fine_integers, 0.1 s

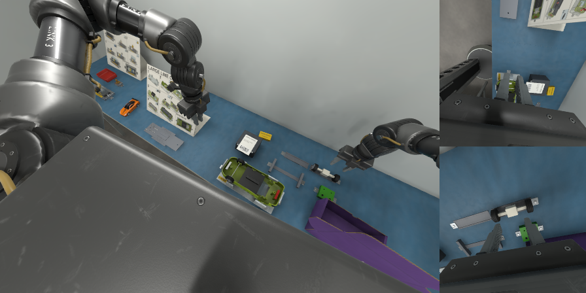R 608 -366 948, -1 0 -100, -18 -98 0, 48. L 415 283 1144, 1 -1 -100, 97 -23 1, 15. Base. Camera 109 30 1617, 44 22 -87, 45 -89 0
60779,-36617,94764,31275,-2847,-120,4838,41523,28293,114420,24517,19495,16,1476,0,0,0

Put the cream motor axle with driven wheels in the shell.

61504,-36524,92062,31329,-1740,62,4838,42238,32835,117882,21650,22789,-10,1476,-1,-1,-1
